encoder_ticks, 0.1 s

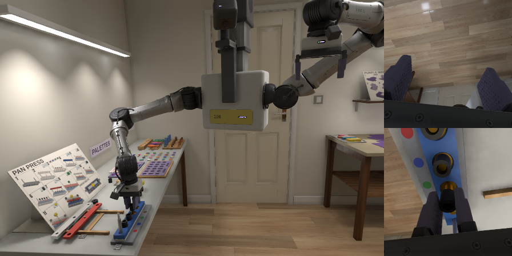R joints 69 57 -103 102 71 -64 30, 456 -325 856, 0 0 -100, 36 -93 0, 21. L joints -3 126 28 120 132 -90 41, 342 336 1347, 0 0 -100, 0 -100 0, 94. Torso joints 574. Base. Camera 1069 288 1333, -88 -44 -19, -44 90 -5
2834,2694,881,3211,2855,1323,2392,21,2014,3477,2371,3419,3553,1025,2511,94,574,0,0,2048

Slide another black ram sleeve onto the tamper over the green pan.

2823,2689,879,3201,2847,1334,2392,16,2015,3477,2370,3419,3553,1024,2510,94,574,0,0,2048
